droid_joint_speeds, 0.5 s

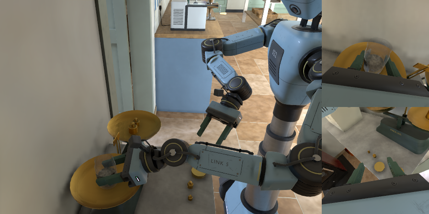R joints 79 -10 -100 99 -154 62 -104, 350 263 141, 49 63 -60, 78 -62 -1, 66. L joints 46 61 -49 82 30 -27 -137, 649 476 169, 93 7 -37, 7 -100 -1, 55. Torso joints 332. Camera 448 931 670, 9 -85 -53, -100 -10 -1

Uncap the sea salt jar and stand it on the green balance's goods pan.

[0.00, 0.00, 0.00, 0.00, 0.00, 0.00, 0.00, 0.40, 0.00, 0.00, 0.00, 0.00, -0.01, 0.00, 0.00, 0.23, 0.000]
